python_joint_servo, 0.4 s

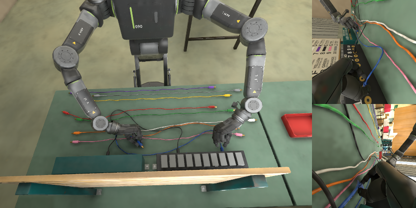R joints 82 24 -122 58 1 40 15, 591 -68 15, 59 40 -70, -55 83 1, 4, tips 14 33 125, 16 58 126, 6 45 63, -10 42 56, -22 42 51. L joints 90 46 -128 60 11 34 18, 636 323 61, 72 -4 -69, 4 100 -2, 9, tips 15 -29 124, 15 -64 125, 7 -43 74, -10 -40 66, -21 -39 60. Torso joints 326. Base. Camera 832 32 809, -50 -1 -87, 4 100 -3
right.servo_j([1.440, 0.427, -2.138, 1.012, 0.019, 0.698, 0.265])
right.gripper.move(0.004)
right.move_thumb(0.014, 0.033, 0.125)
right.move_index(0.016, 0.058, 0.126)
right.move_middle(0.006, 0.045, 0.063)
right.move_ring(-0.010, 0.042, 0.056)
right.move_little(-0.022, 0.042, 0.051)
left.servo_j([1.566, 0.811, -2.236, 1.052, 0.194, 0.598, 0.307])
left.gripper.move(0.009)
left.move_thumb(0.015, -0.029, 0.124)
left.move_index(0.015, -0.064, 0.125)
left.move_middle(0.007, -0.043, 0.074)
left.move_ring(-0.010, -0.040, 0.066)
left.move_little(-0.021, -0.039, 0.060)
torso.move(0.326)
base.move(0.000, 0.000, 0.000)

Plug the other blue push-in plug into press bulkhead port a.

right.gripper.move(0.009)
right.move_thumb(0.014, 0.028, 0.124)
right.move_index(0.015, 0.064, 0.126)
right.move_middle(0.006, 0.045, 0.064)
right.move_ring(-0.010, 0.042, 0.057)
right.move_little(-0.022, 0.041, 0.052)
left.move_middle(0.006, -0.043, 0.074)
